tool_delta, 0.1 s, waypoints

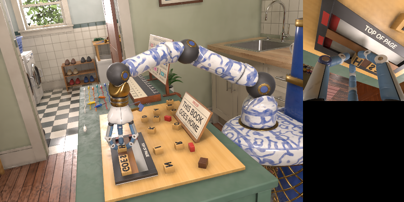R -152 431 756, -10 99 -3, 21 -1 -98, 27, tips 0 -19 145, 21 9 146, -21 9 146. Base. Camera 480, -4 35 94, 99 11 0

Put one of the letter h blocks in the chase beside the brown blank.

R499501502500504500485t500501500i493499498m507499498 B500500500
